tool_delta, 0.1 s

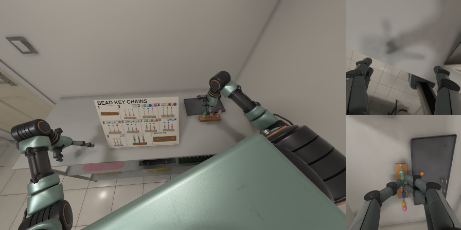R 212 568 451, -1 100 9, -7 -9 99, 2, tips 0 -10 146, 12 9 147, -12 9 147. L -512 610 198, 0 100 0, 90 0 44, 126, tips 0 75 145, 12 -74 147, -12 -74 147. Base. Camera 1486, 0 81 58, 100 0 0

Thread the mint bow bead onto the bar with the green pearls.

R499500506500500500498t500502500i500498499m500498499 L500500500 B500500500
